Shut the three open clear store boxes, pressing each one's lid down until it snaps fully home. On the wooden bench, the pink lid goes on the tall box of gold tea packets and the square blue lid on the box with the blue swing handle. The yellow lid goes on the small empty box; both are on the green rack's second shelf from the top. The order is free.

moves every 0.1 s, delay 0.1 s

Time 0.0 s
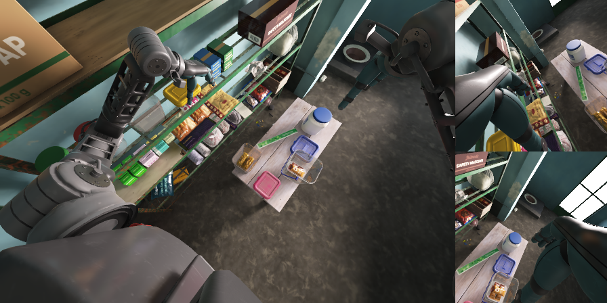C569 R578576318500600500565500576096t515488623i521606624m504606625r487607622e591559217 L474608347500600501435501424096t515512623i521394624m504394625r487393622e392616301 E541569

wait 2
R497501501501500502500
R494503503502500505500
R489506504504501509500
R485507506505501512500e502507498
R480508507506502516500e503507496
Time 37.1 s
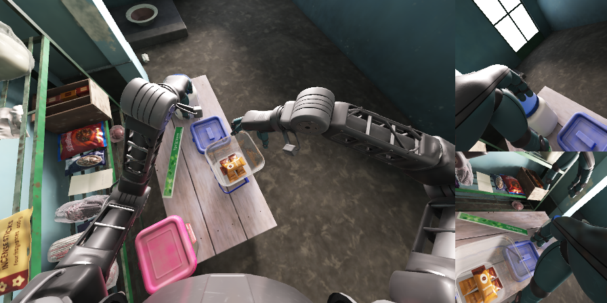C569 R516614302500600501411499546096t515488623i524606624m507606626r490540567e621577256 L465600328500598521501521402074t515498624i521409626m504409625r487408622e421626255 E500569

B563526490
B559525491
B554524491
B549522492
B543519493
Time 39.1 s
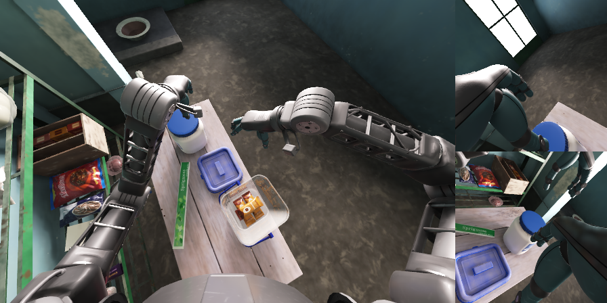C569 R516614302500600500411499546096t515488623i524606624m507606626r490540567e620577256 L465600328500598521500521402074t515498624i521409626m504409625r487408622e421626255 E500569

hold
hold
hold
hold
hold
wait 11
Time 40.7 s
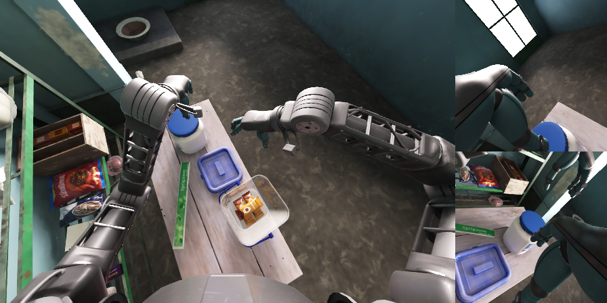C569 R516614302500600500411499546096t515488623i524606624m507606626r490540567e621577256 L465600328500598521501521402074t515498624i521409626m504409625r487408622e421626255 E500569

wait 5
R497503500500497500500t500506501i500497501m500497500
R493507500500494500500t500517502i500488501m500488500
R487513500500489500500t500516501
R483518500500485500500t500513500i500489499m500489499
R479522501500482500500t500503500i500490500m500489500
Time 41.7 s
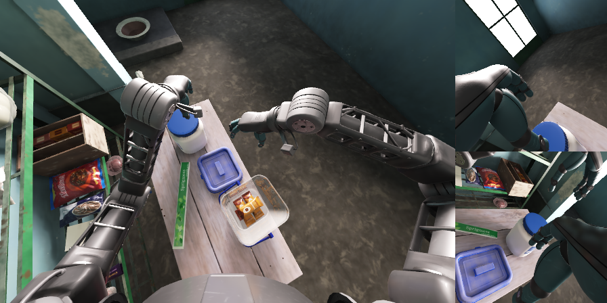C569 R514615302500600501409499542084t515499625i524597626m507599626r490540567e619578258 L465600328500598521501521402074t515498624i521409626m504409625r487408622e421626255 E500569

R478523501500480500500t500506500i500498500m500498500
R477523501500480500500t501517499i500493501m500493500r500500498
R478523500500480500500t500503500i500499500m500498500r500500499
R477523500500480500500t501511499i500491500m500491499r500500498
R478523500500480500500t500493500i500499499m500498500r500500501
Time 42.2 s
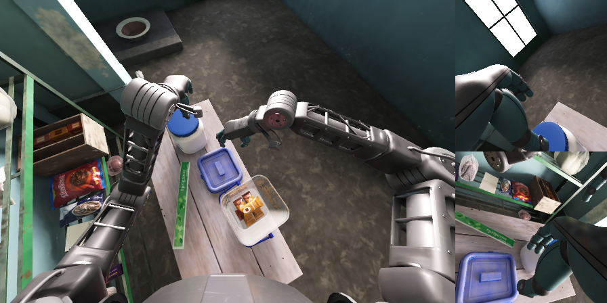C569 R503627302500600500400500507054t515517624i524585626m507586625r490540565e608585266 L465600328500598521501521402074t515498624i521409626m504409625r487408622e421626255 E500569

R478523501500480500500t500494500
R478523501500480500500i500503500
R478525500500481500500e470510512
R480527500500482500500
R484532500500486500500
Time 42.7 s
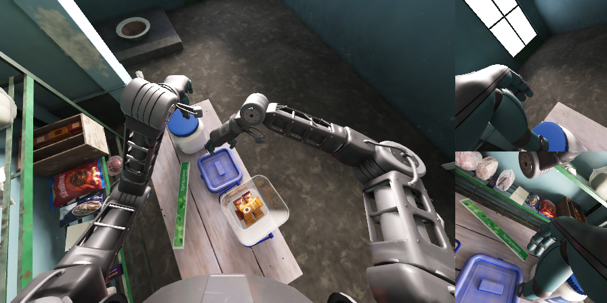C569 R492639303500600500404500472060t515510624i524585625m507584625r490540566e594592272 L465600328500598521501521402074t515498624i521409626m504409625r487408622e421626255 E500569

R488538500500489500500
R493545500501493500500
R496550500501496500500
R499554500e489520494
R500556500e488520493
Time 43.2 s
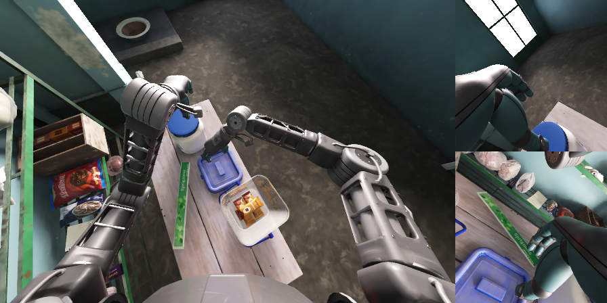C569 R486659303500600500410500456060t515510624i524585626m507584625r490540566e583601273 L465600328500598521501521402074t515498624i521409626m504409625r487408622e421626255 E500569

R501557500e487521492
R500556499e484523491
R500553499e483521491
R500547500
R500535500
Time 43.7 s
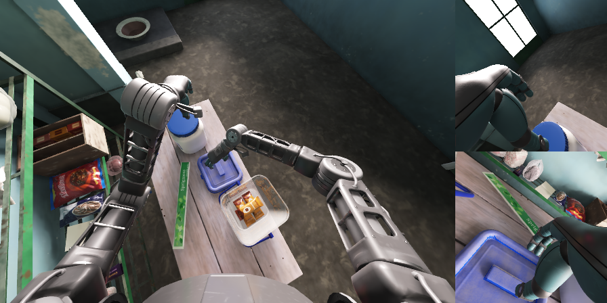C569 R486687303500600500410499456060t515510624i524585626m507584625r490540566e576611269 L465600328500598521501521402074t515498624i521409626m504409625r487408622e421626255 E500569

R500522500
R500509501
R501503501
hold
hold
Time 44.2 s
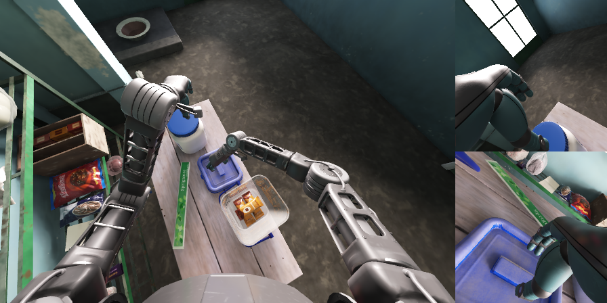C569 R486698303499600500410500456060t515510624i524585626m507584625r490540566e571616266 L465600328500598521501521402074t515498624i521409626m504409625r487408622e421626255 E500569

hold
R500511500t500506500i500495500m500495500
R500522499
R499527498i500495500m500495500
R499524499t500504500i500495500m500495500
R500518500t500504500i500495500m500495500
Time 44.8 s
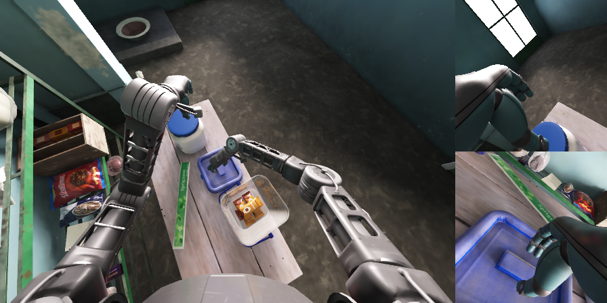C569 R486706303500600500410500456049t515515624i524579626m506579625r490540566e568618265 L465600328500598521501521402074t515498624i521409626m504409625r487408622e421626255 E500569

R500512500i500495500m500495500
R500505500t500504500i500494500m500495500
Rt500504500i500494500m500495500
Rt500504500i500494500m500495500
Rt500504500i500494500m500495500
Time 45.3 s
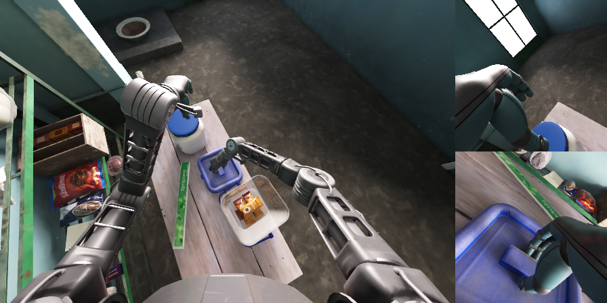C569 R486710303499600500410500456035t515521624i524570626m506571625r490540566e564620263 L465600328500598521501521402074t515498624i521409626m504409625r487408622e421626255 E500569

Rt500504500i500494500m500495500
Rt500505500i500497500m500495500
Rt500506499i500496499m500497499
Rt501521495i499490497m499492497r500500498
Rt503533488i498484494m499486493r500500497
Rt504537485i497482493m499484492
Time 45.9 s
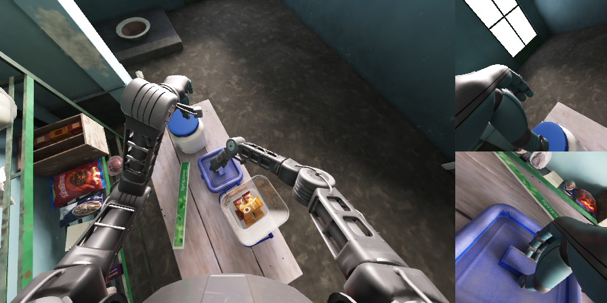C569 R486710303500600500410500456028t515523625i524566626m506566625r490540566e564620263 L465600328500598521501521402074t515498624i521409626m504409625r487408622e421626255 E500569

R499500500t504537485i497480493m499482492r500500497
R499494501r500500497
R499485502
R499471503r500500497e516487510
R499457503
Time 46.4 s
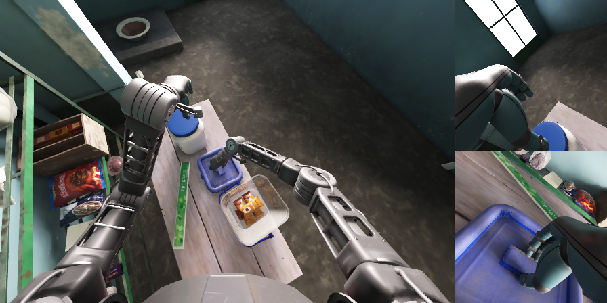C569 R486708303499600500410500456026t515525624i524566626m506566625r490540561e565620264 L465600328500598521500521402074t515498624i521409626m504409625r487408622e421626255 E500569

R499447503r500501497
R499444502
R499444501e519478511
R499444501r499501499e517476511
R499444502e514476510
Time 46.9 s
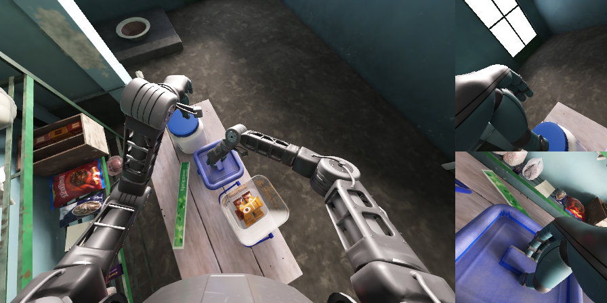C569 R485683304500600501410500456026t515525624i524566626m506566625r490541557e576610269 L465600328500598521500521402074t515498624i521409626m504409625r487408622e421626255 E500569

R499445502e511478509
R499445502r500501499e509478509
R499446501e508478508
R500451503499502500500e507479507
R500460504499506500500
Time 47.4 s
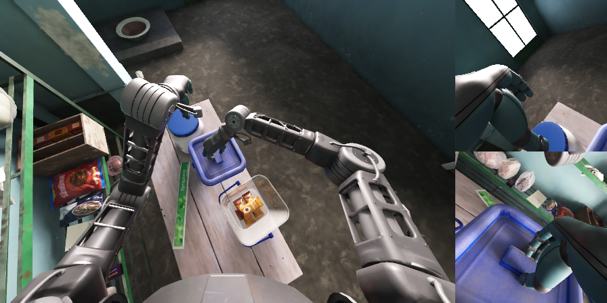C569 R485655305500600501410500456026t515525624i524566626m506566625r490543556e582598274 L465600328500598521500521402074t515498624i521409626m504409625r487408622e421626255 E500569

R500471505499510500500
R501483506500514500500
R502493507500516500500
R502498508500518501500
R502500508500519501500
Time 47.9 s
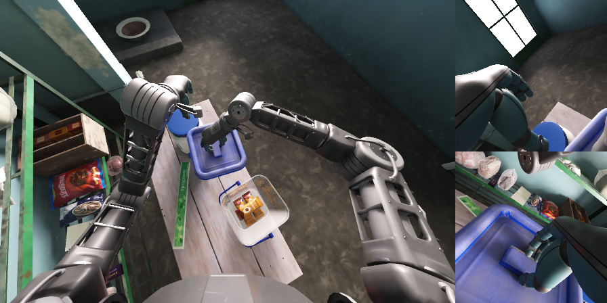C569 R485642307500600500404500470026t515525624i524566626m506566625r490543556e587593275 L465600328500598521500521402074t515498624i521409626m504409625r487408622e421626255 E500569

R502500508500520500500
R502500508500520500500e510494498
R501500508501520500500
R501500508501519500500
R502500508500519500500
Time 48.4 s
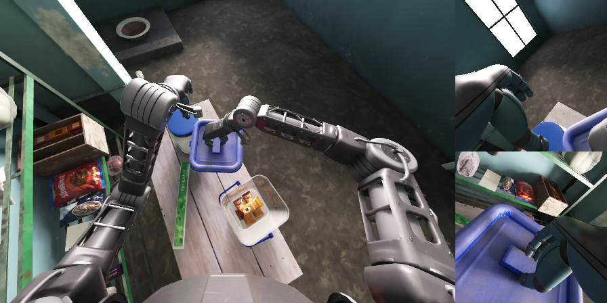C569 R486642311499600500400499507026t515525624i524566626m506566625r490543556e592591273 L465600328500598521501521402074t515498624i521409626m504409625r487408622e421626255 E500569

R502500508500519500500
R502499508500520500500
R502499508500520500500
R502500508500520500500
R502500508500519500500
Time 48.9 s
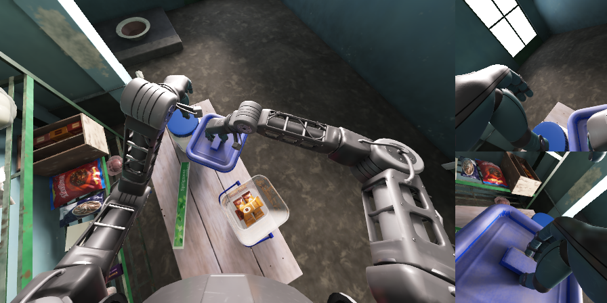C569 R487642315499600500407499537026t515525624i524566626m506566625r490543556e594590273 L465600328500598521501521402074t515498624i521409626m504409625r487408622e421626255 E500569

R501500508500519500500e498500501
R502499508501520500500e497501501
R501499508501520500500e495501502
R502500508500520500500
R501500508500519500500
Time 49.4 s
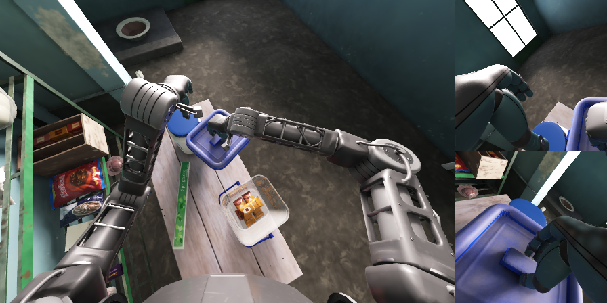C569 R488642319500600501427499568026t515525624i524566626m506566625r490543556e593591273 L465600328500598521501521402074t515498624i521409626m504409625r487408622e421626255 E500569

R502500507500517500500
R501499506500514500500
R501499504500509500500
hold
hold
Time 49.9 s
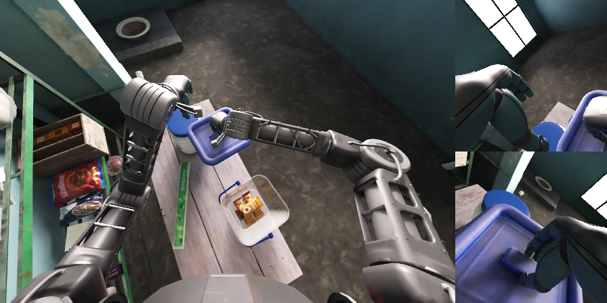C569 R489642322500600501448499585026t515525624i524566626m506566625r490543556e589593274 L465599328500598521501521402074t515498624i521409626m504409625r487408622e421626255 E500569

hold
B497499500
Ri497479492 B487494500
B474487500
B460481500
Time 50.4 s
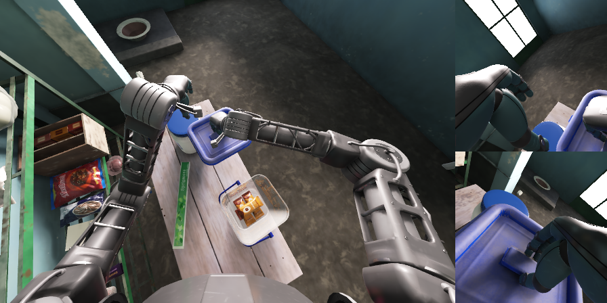C568 R488641323499600501448499585026t515525624i524566626m506566625r490543556e589593274 L465599328500598521500521402074t515498624i521409626m504409625r487408622e420627256 E500569

B450476500
B444473500
B442472500
B444474500
B451476500
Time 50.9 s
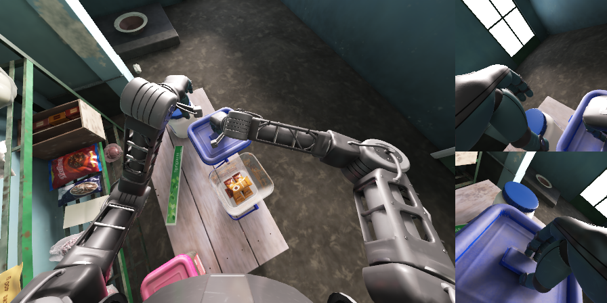C569 R489642322500600501448499585026t515525624i524566625m506566625r490543556e588593277 L465600328500598521500521402074t515498624i521409626m504409625r487408622e419626258 E500569

B461481500
B474487500
B488494500
hold
hold
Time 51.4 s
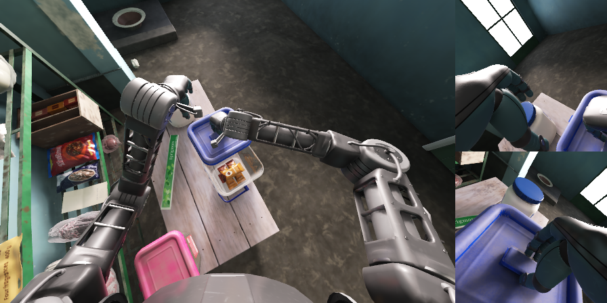C569 R489642322500600501448499585026t515525624i524566625m506566625r490543556e589593274 L465600327500598521501521402074t515498624i521409626m504409625r487408622e420626256 E500569

hold
hold
hold
hold
hold
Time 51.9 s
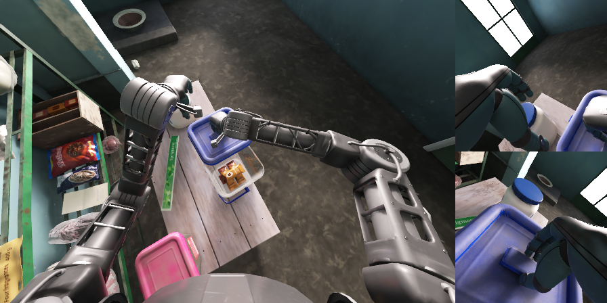C569 R489642322500600501448499585026t515525624i524566625m506566625r490543556e589593274 L465600328500598521501521402074t515498624i521409626m504409625r487408622e420626255 E500569

R502500496
R507502489500500501500
R513505478
R518507469500500502500
R521508463501500502500
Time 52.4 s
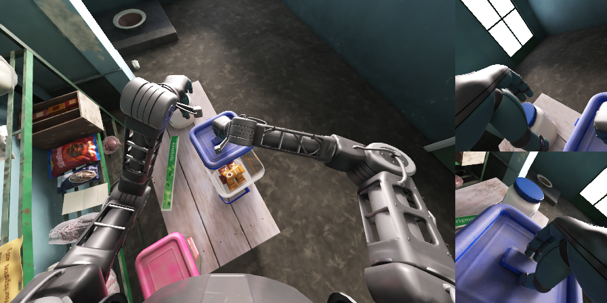C569 R492643317499600501448499585026t515525624i524566625m506566625r490543556e593594272 L465599328500598521500521402074t515498624i521409626m504409625r487408622e421626255 E500569

R523508461501500502500
R523508461500500502500e530503478
R522509462500500503500e529502477
R519510466e525502479
R516511472500500501500
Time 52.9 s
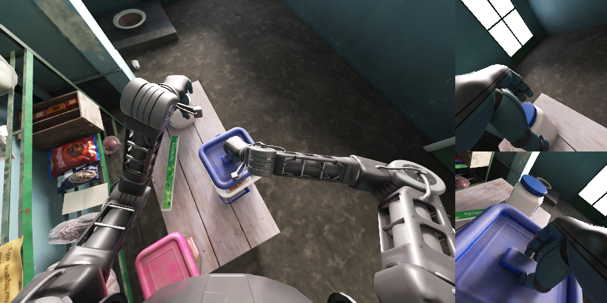C569 R502647300495600502448495585026t515525624i524566625m506566625r490543556e608597261 L465600328500598521500521402074t515498624i521409626m504409625r487408622e421626255 E500569

R509512484
R504513494
R500512500 L500500501
R499510501
R496506501
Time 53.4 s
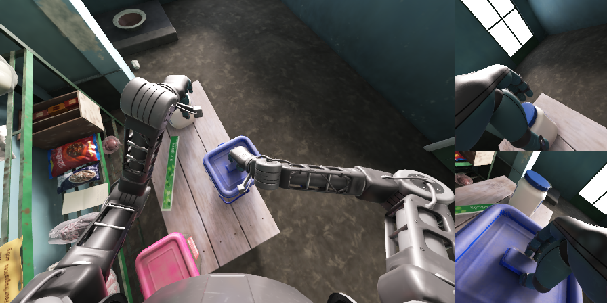C569 R506653292494600503448495585026t515525624i524566625m506566625r490543556e613599255 L465599328500598521501521402074t515498624i521409626m504409625r487408622e421626255 E500569

R493503502
R491501503
R492501503
R494502502500500499500
R496504501500500498500
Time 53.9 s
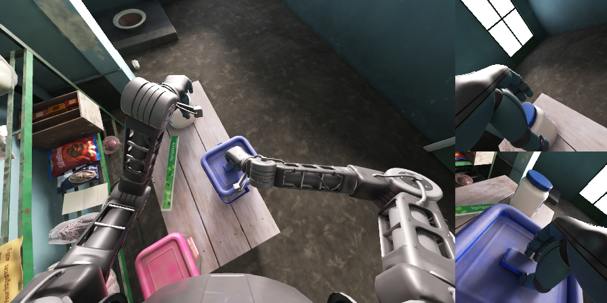C569 R503655293494600502448495586026t515525624i524565625m506566625r490543556e610601257 L465599328500598521501521402074t515498624i521409626m504409625r487408622e421626255 E500569

R497505501499500497500
R498506500499500496500
R499505500499500497500
R499505500499500497500
hold
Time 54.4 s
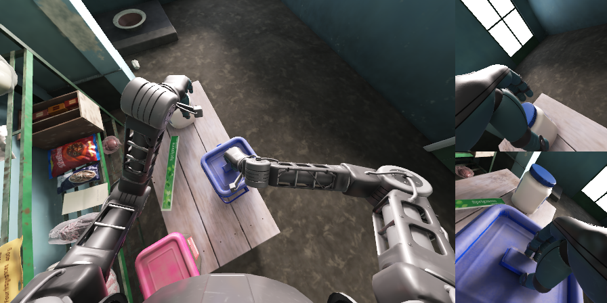C569 R502657293499600501448499586026t515525624i524565625m505566625r490543556e607602259 L465599328500598521501521402074t515498624i521409626m504409625r487408622e421626255 E500569

hold
hold
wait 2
R498500500
hold
hold
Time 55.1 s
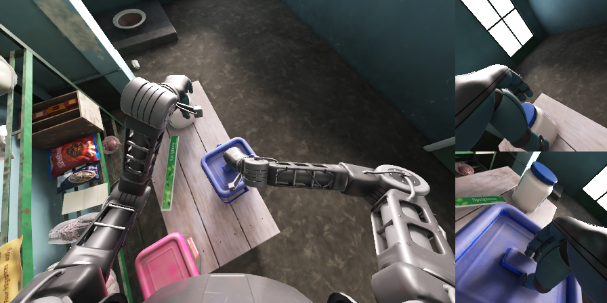C569 R502658293501600500448500586026t514525624i524565625m505566625r490543556e606602259 L465600328500598521501521402074t515498624i521409626m504409625r487408622e421626255 E500569

hold
R499502500
R499505500
R499507500
R499509500t505537485m500484493
R500511499
R500513499i497482494m500483493
R500515499
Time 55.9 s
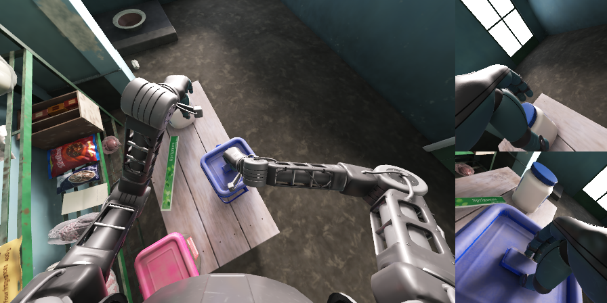C569 R502658293500600500448500585026t514524624i524564625m506565625r490543556e605603259 L465600328500598521501521402074t515498624i521409626m504409625r487408622e420626255 E500569

R500517499
hold
hold
hold
R501513498
R501510498e501500499
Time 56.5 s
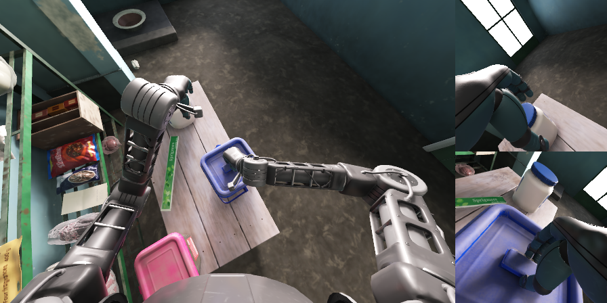C569 R502658293500600500448500585026t514522624i523563625m506563625r490543556e605603259 L466600328500598521501521402074t515498624i521409626m504409625r487408622e420626255 E500569

R500506498
R500503498
R500499498
R500497499
R500496499
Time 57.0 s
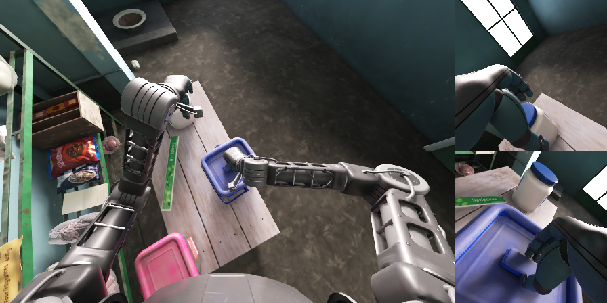C569 R502658293500600500448500586026t514523624i523564625m506564625r490543556e606602260 L465600328500598521501521402074t515498624i521409626m504409625r487408622e421626255 E500569

Ri498481493m499484492
R500497501
hold
hold
hold
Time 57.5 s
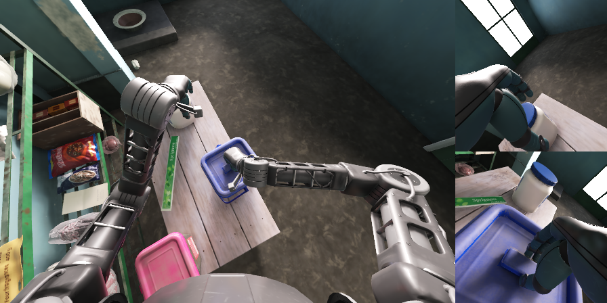C569 R502658293500600500448500586026t515523624i523564625m507564625r490543556e606602260 L465600328500598521501521402074t515498624i521409626m504409625r487408622e421626255 E500569

hold
hold
hold
Rt503531491i498485495m499486494
R500499501t501512497i499494498m500495498
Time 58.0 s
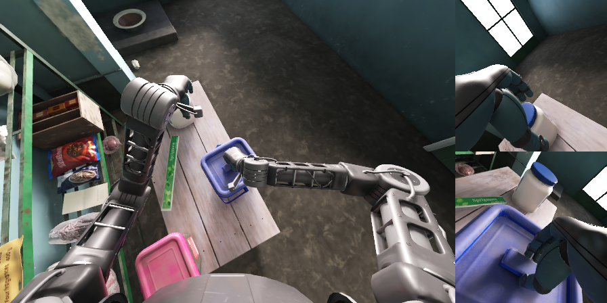C569 R502658293500600500448500586026t515523624i523564625m507564625r490543556e606602260 L465600328500598521500521402074t515498624i521409626m504409625r487408622e421626255 E500569

R500498501t500499500i500501500m500501500
R500495500t500497500i500503500m500503500
R500485500t500496500i500505500m500504500
R500477500t501490499i500514499m500514499r500499504
R500473500t501493500i500512500m500512500r500499505
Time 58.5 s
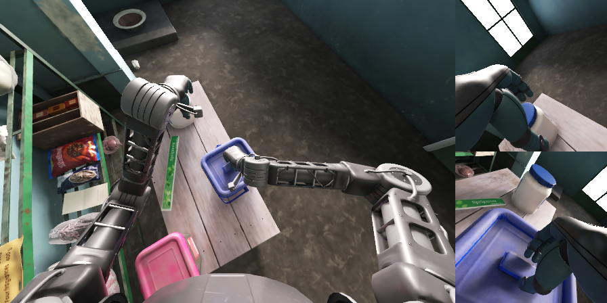C569 R502654293500600501448500586035t514519624i523569626m507568625r490543556e606601260 L465600328500598521501521402074t515498624i521409626m504409625r487408622e421626255 E500569

R500474500t500497500i500507500m500508500r500499505
R500480500r500499505e500489506
R500487500t500502500r500499505
R500494500500500500500r500499504
hold
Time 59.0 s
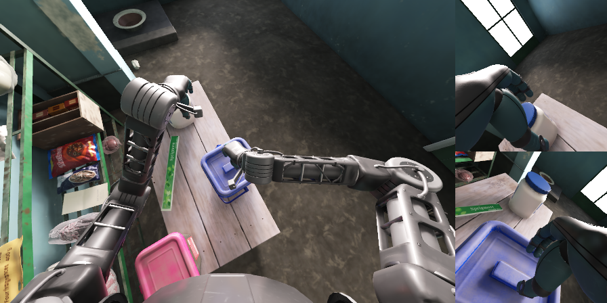C569 R502644293500600501448500586049t515515624i523578625m507579625r490541565e606596263 L465600328500598521501521402074t515498624i521409626m504409625r487408622e421626255 E500569

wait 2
Rt500499500i500502500
Rt500494501i500508501m500504500r500499505
Rt500484501i499515501m499513501r500500524
Rt500477499i498522499m498522500r498526550
Rt500480498i498519498m498522500r498554550
